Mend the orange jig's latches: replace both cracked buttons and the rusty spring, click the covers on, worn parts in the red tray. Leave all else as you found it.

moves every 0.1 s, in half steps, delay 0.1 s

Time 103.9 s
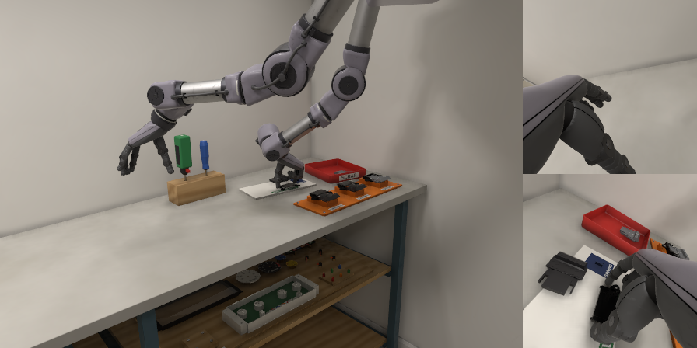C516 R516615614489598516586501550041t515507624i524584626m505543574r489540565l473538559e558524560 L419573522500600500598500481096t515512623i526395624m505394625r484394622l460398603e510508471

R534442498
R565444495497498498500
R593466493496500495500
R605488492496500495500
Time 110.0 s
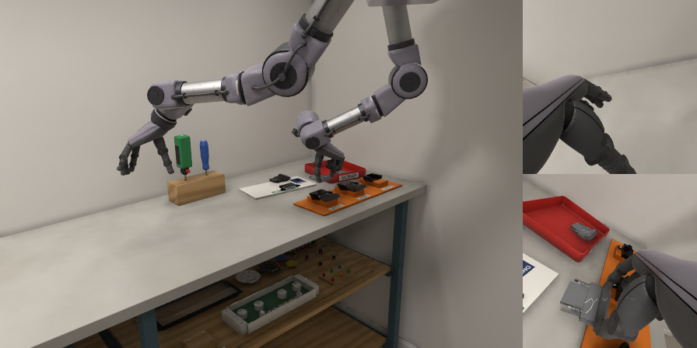C516 R546605596493599508586502550030t514514624i523573625m505545563r488542556l472540551e596522548 L419573522500600500598500481096t515512623i526395624m505394625r484394622l460398603e510508471

R450536489
R474540495
R490532501493500496500
R494514506481500485500
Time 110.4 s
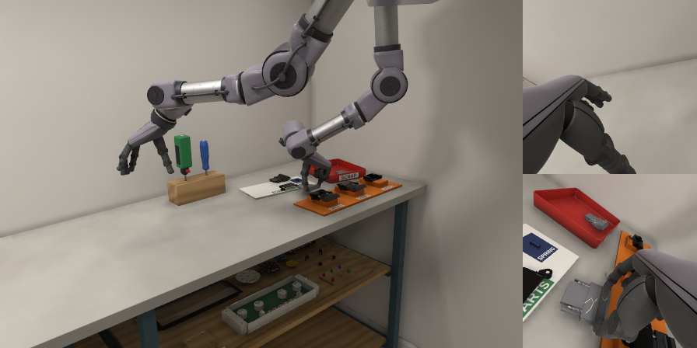C516 R537613594495600507586501550030t514514624i523573625m505545563r488542556l472540551e583525548 L419573522500600500598500481096t515512623i526395624m505394625r484394622l460398603e510508471

R491500511471500479500
R491496513469500475500
R492494512470500476500
R490490512474500478500
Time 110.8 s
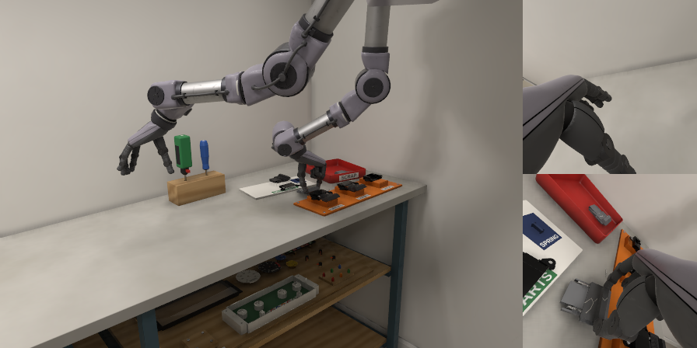C516 R536613595510599487586498551030t514514624i523573625m505545563r488542556l472540551e573526555 L419573522500600500598500481096t515512623i526395624m505394625r484394622l460398603e510508471

R491488511475500479500
R491488511478500483500
R497492505486500489500
R503496499494500494500
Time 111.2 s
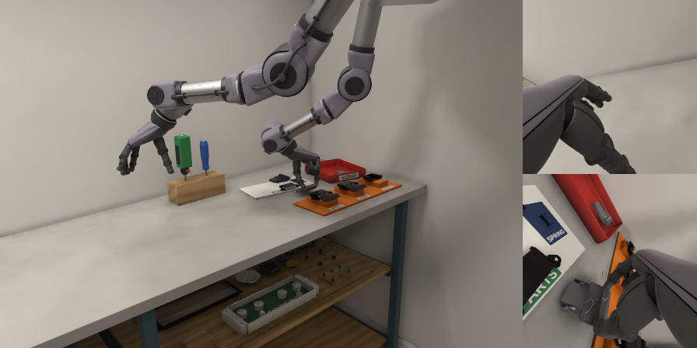C516 R535611597523593470586495551030t514514624i523573625m505545563r488542556l472540551e562524562 L419573522500600500598500481096t515512623i526395624m505394625r484394622l460398603e510508471

R508496491500500500500
R510490488507500504500
R516484479514500511500
R520478473523500520500
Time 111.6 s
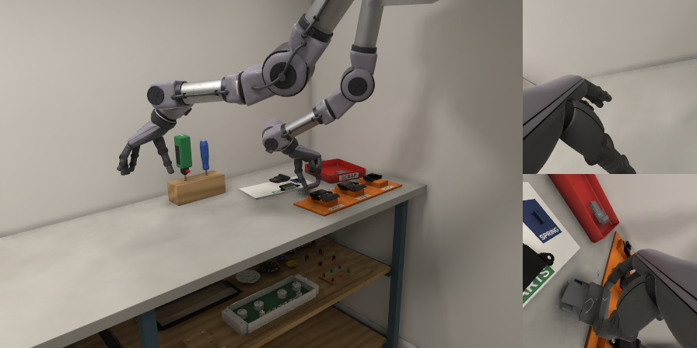C516 R536609595522593472586495551030t514514624i523573625m505545563r488542556l472540551e564525561 L419573522500600500598500481096t515512623i526395624m505394625r484394622l460398603e510508471

R520482477521500516500
R512490489512500508500
Rt504515498r500501500
hold
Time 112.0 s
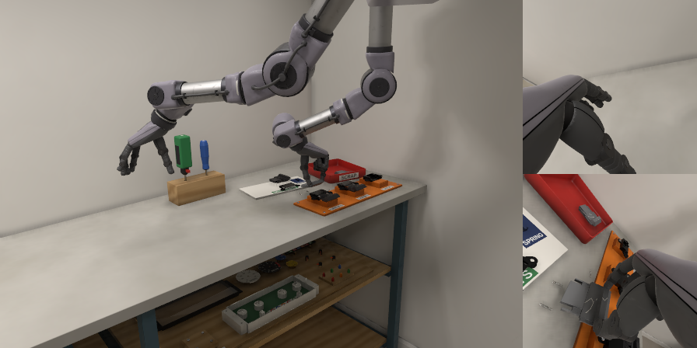C516 R539606591513598484586497551030t514514624i523573625m505545563r488542556l472540551e577526554 L419573522500600500598500481096t515512623i526395624m505394625r484394622l460398603e510508471

hold
R505484515
R515472536501502503500
R530480565502504504500
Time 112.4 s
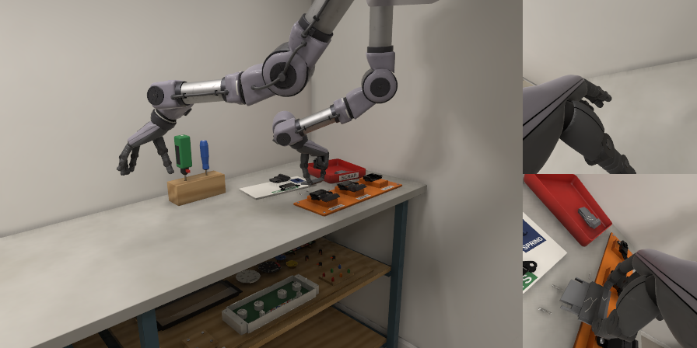C516 R540604594513598484586497550030t516514624i523573625m505545563r488543556l472540551e578525555 L419573522500600500598500481096t515512623i526395624m505394625r484394622l460398603e510508471

R540492585505506503500t501516498
R543496599508508505500
R545498600508510505500
R545500600510510507500
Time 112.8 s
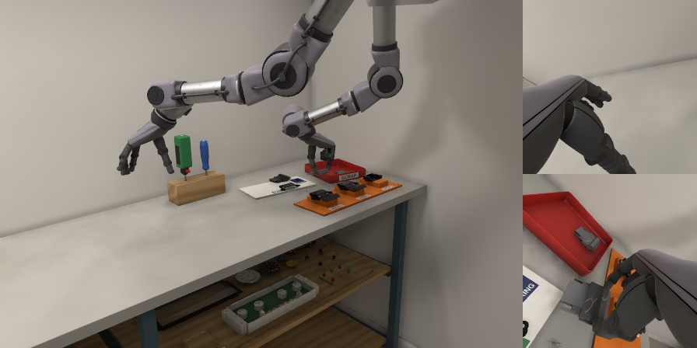C516 R548602613509599487589498546030t515514624i523573625m505545563r488543556l472540551e586523568 L419573522500600500598500481096t515512623i526395624m505394625r484394622l460398603e510508471

R542500597510510507500
R545500596510510507500
R543498599510510507500
R544498598510510507500
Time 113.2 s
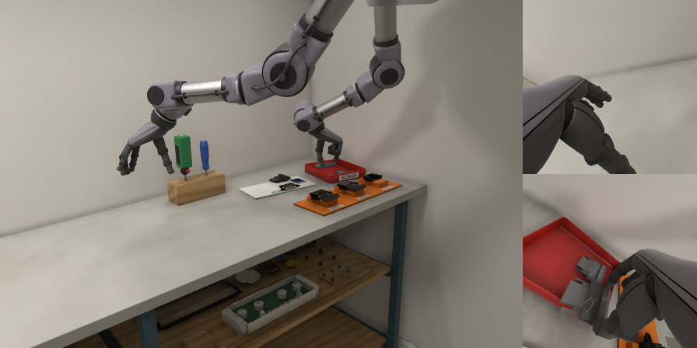C516 R558602634503600494592499539030t515514624i523573625m505545563r488543556l472540551e591517583 L419573522500600500598500481096t515512623i526395624m505394625r484394622l460398603e510508471

R542502597511510505500
R539518590509508504500
R533536578507506504500
R522552547505504503500
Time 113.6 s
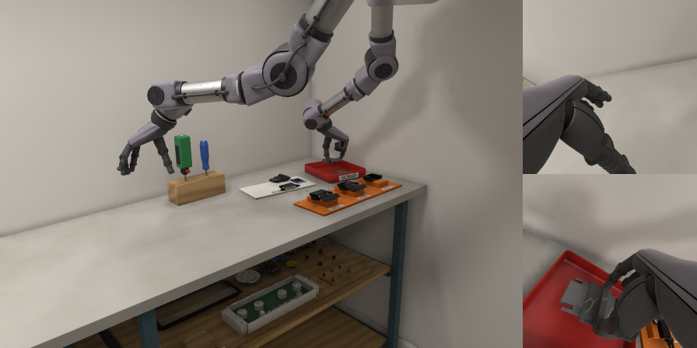C516 R566605655499600501595500532030t515514624i523573625m505545563r488543556l472540551e590512594 L419573522500600500598500481096t515512623i526395624m505394625r484394622l460398603e510508471

R508558517
R499548497
R496524495
R499510497
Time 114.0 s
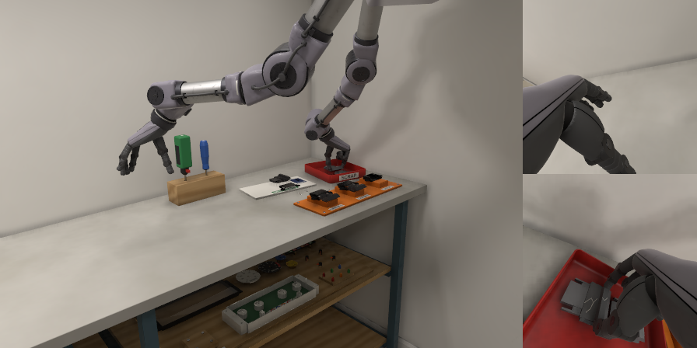C516 R568615659498600502595501531030t515514624i523573625m505545563r488543556l472540551e574514594 L419573522500600500598500481096t515512623i526395624m505394625r484394622l460398603e510508471

hold
hold
hold
Rt502512499i499489498
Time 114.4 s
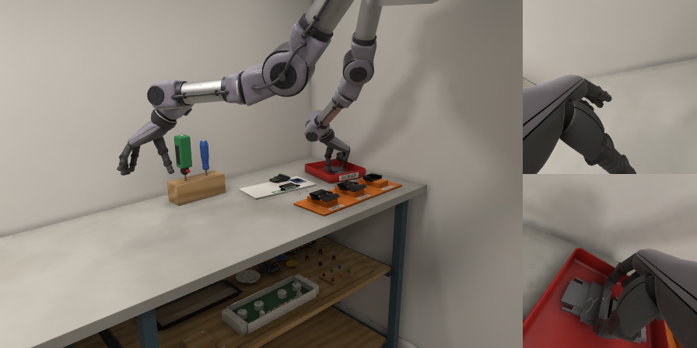C516 R568615660498600503595501531030t514514624i523573625m505545563r488543556l472540551e572514593 L419573522500600500598500481096t515512623i526395624m505394625r484394622l460398603e510508471

Rt501504500i500496500
Rt500499500i500501500
hold
Rt500499500i500501500
Ri500501500
Rt500497500i500503500
Rt501494500i501509500m500499503r500499503l500499502
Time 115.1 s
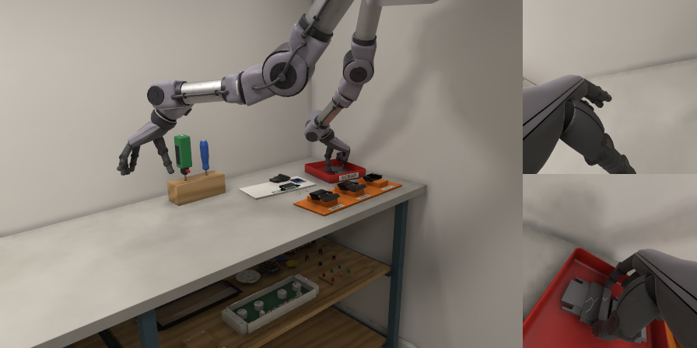C516 R568615660498600503595501531033t514512624i523575626m505545563r488543556l472540551e572514593 L419573522500600500598500481096t515512623i526395624m505394625r484394622l460398603e510508471

Rt501495500i501511500m500500506r500498506l500499504
Rt501498500i501509500m500500506r500497507l500499504
R500498500t500501500i500502500m500500506r500498506l500499505
Rt500502500i500498500m500499505r500499504l500499504
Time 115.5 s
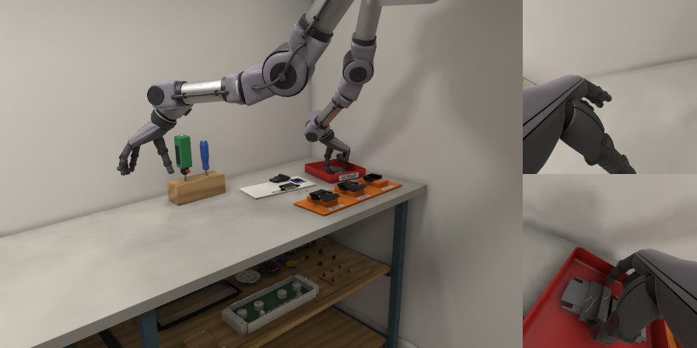C516 R568616659498600502595501531043t515507624i524586626m505544568r488541561l473539555e572514593 L419573522500600500598500481096t515512623i526395624m505394625r484394622l460398603e510508471

R502498501m500499504r500500503
R499492502
R499484502l500500501
R498470499m500500501
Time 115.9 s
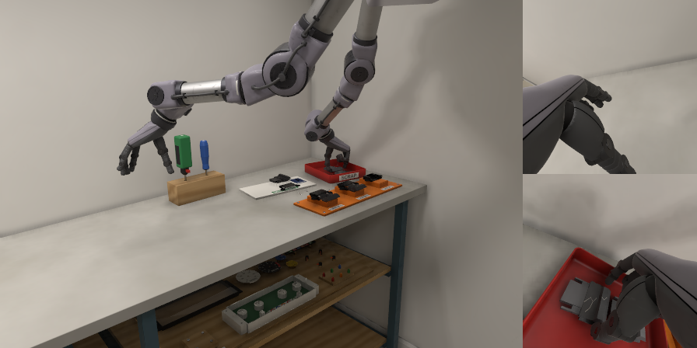C516 R568615659498600502595501531040t515509624i524584626m505543573r489540565l473538559e573514593 L419573522500600500598500481096t515512623i526395624m505394625r484394622l460398603e510508471

R491458496500496500500
R464458486500476500500
R437466476498454499500
R427482469498440499500
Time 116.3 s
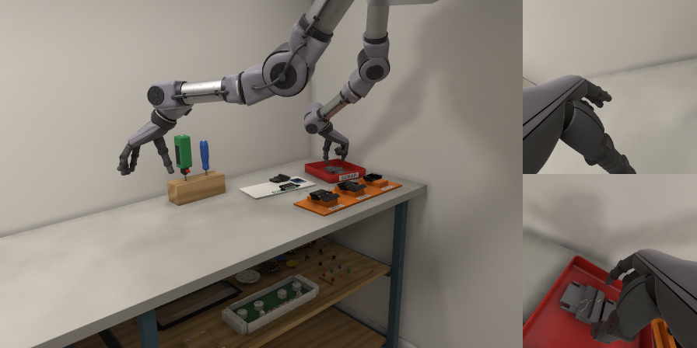C516 R565607658498600503593500538040t515509624i524584626m505543574r489540566l473538559e585513594 L419573522500600500598500481096t515512623i526395624m505394625r484394622l460398603e510508471

R429494470498434499500
R435502472497432501500
R439502477499434502500
R440500478500434500500
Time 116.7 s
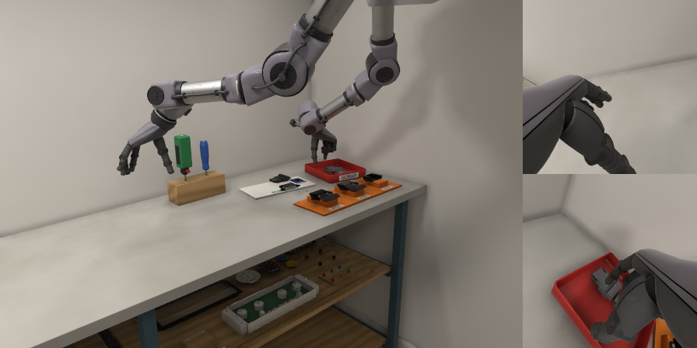C516 R549604652499600500565501576040t515509624i524584626m505543574r489540566l473538559e590515587 L419573522500600500598500481096t515512623i526395624m505394625r484394622l460398603e510508471

R441500476500432500500
R441502476500432500500
R441502476500434500500
R437500476499434502500
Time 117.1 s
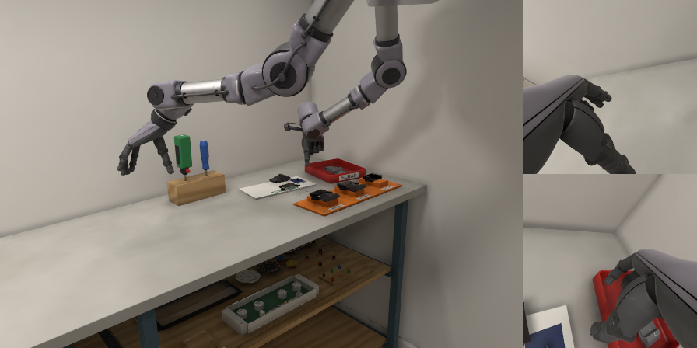C516 R537604647500600500519500598040t515509624i524584626m505543574r489540566l473538559e593517583 L419573522500600500598500481096t515512623i526395624m505394625r484394622l460398603e510508471

R434500474499434502500
R430504471500436500500
R424508470500440500500
R441516476499458502500
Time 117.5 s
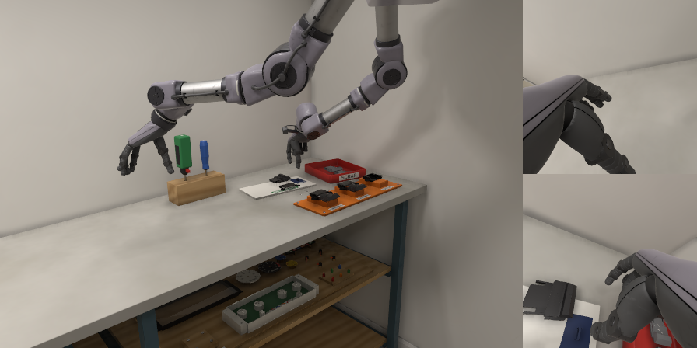C516 R523605641501600500471501596040t515509624i524584626m505543574r489540566l473538559e592518581 L419573522500600500598500481096t515512623i526395624m505394625r484394622l460398603e510508471

R465524487499478502500
R487518494500492500500
hold
hold
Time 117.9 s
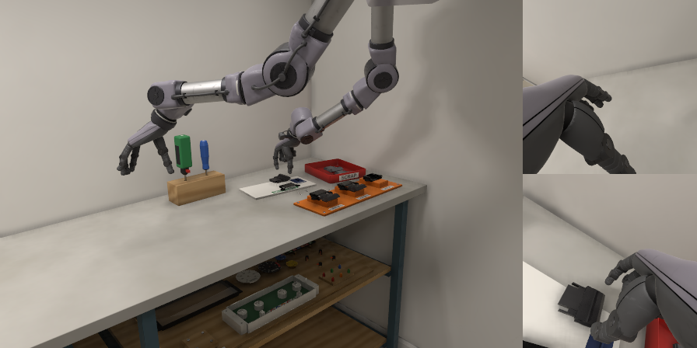C516 R514608637501600500451501587040t515509624i524584626m505543574r489540566l473538559e586520579 L419573522500600500598500481096t515512623i526395624m505394625r484394622l460398603e510508471

hold
hold
R501510506501500503500
R502522508
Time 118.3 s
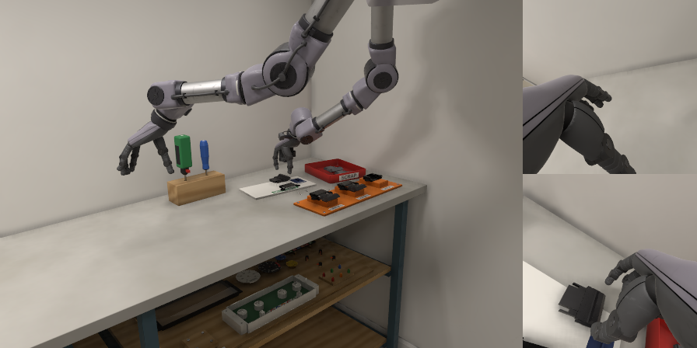C516 R514609638500600500451500587040t515509624i524584626m505543574r489540566l473538559e586520579 L419573522500600500598500481096t515512623i526395624m505394625r484394622l460398603e510508471

R501524506
R497520501
R500514500
R500510500
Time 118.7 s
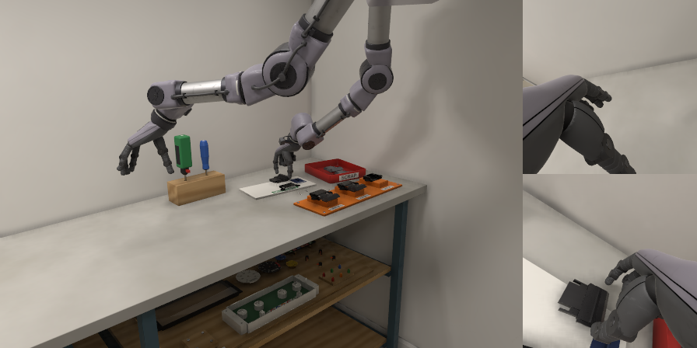C516 R514613639499600500451500587040t515509624i524584626m505543574r489540566l473538559e582520579 L419573522500600500598500481096t515512623i526395624m505394625r484394622l460398603e510508471

R500506500
hold
hold
hold
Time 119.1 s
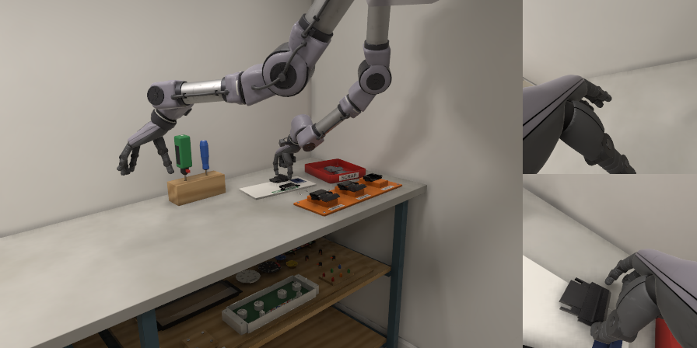C516 R514614639499600500451500587040t515509624i524584626m505543574r489540566l473538559e581521578 L419573522500600500598500481096t515512623i526395624m505394625r484394622l460398603e510508471

Rt500502500i500497500
Rt500504500i500495500
hold
Rt500503500i500495500
Rt500503500i500495500
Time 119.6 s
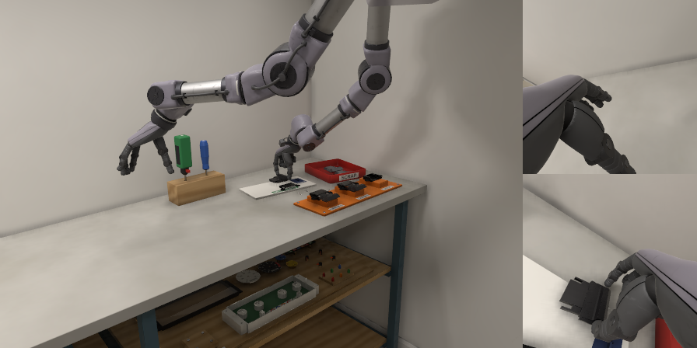C516 R514614638499600500451500587035t515512624i523580626m505543574r489540566l473538559e581521578 L419573522500600500598500481096t515512623i526395624m505394625r484394622l460398603e510508471

Ri500495500
Rt500503500i500495500
Rt500501500i500498500
Rt500507500i499493499m500500498r500500499l500500499
Rt501513499i499488498m500500497r500500497l500500497
R500498500t501515498i499486497m500500497
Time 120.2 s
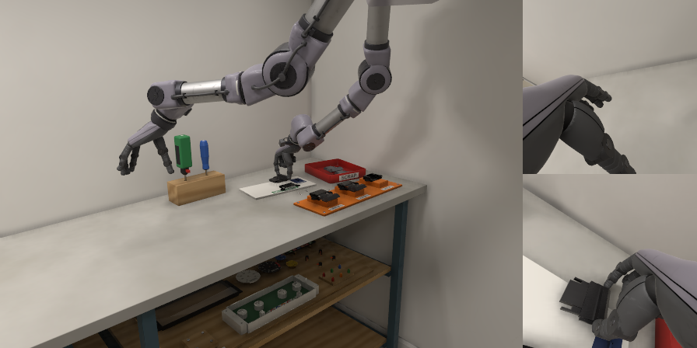C516 R514614639499600500451500587032t515513624i523576626m505543574r489540566l473538559e581521578 L419573522500600500598500481096t515512623i526395624m505394625r484394622l460398603e510508471

R500492500t502516498i499485497m500500497r500500497
R500482500i499484497m500500497r500500497l500500498
R500470500m500500497l500500498
R500472500m500500497r500500497l500500498
